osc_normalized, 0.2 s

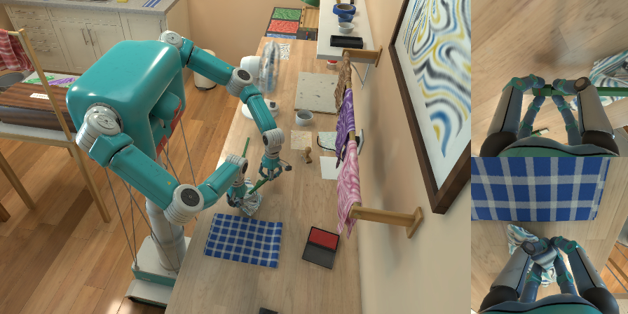R 394 -90 964, 0 0 -100, -71 70 0, 1, tips 0 -9 125, 10 0 126, 0 5 127, -8 0 127. L 501 92 956, 0 -1 -100, 25 -97 1, 22, tips 0 16 121, 19 0 122, 0 -19 122, -15 0 121. Base. Camera 582 -909 2011, -16 71 -69, 98 22 -1

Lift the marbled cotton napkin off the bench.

[-0.015, -0.027, 0.002, 0.000, 0.000, 0.000, 1.00, 0.000, 0.000, 0.000, 0.000, 0.000, 0.000, 0.000, 0.000, 0.000, 0.000, 0.000, 0.000, 0.000, 0.000, 0.000, 0.000, 0.000, 0.000, 0.89, 0.000, 0.000, 0.000, 0.000, 0.000, 0.000, 0.000, 0.000, 0.000, 0.000, 0.000, 0.000, 0.000, 0.000, 0.000]
